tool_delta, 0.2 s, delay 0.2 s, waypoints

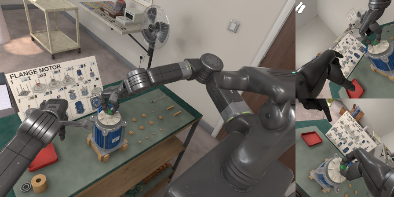R -62 561 587, 0 100 0, -83 0 56, 10, tips 15 32 124, 25 56 125, 7 59 126, -10 40 61, -21 40 55. L -201 519 467, -6 94 34, 18 34 -92, 72, tips 15 12 123, 15 -105 124, 6 -44 74, -10 -40 66, -21 -39 60. Base. Camera 1664, 11 62 77, 99 -17 0

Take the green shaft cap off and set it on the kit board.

R500500489500500500490t503528488i495485494m499484492r500500498l500500498 L501500500500500500499t500500500i500500501m500500500r500500500l501501500 B500500500
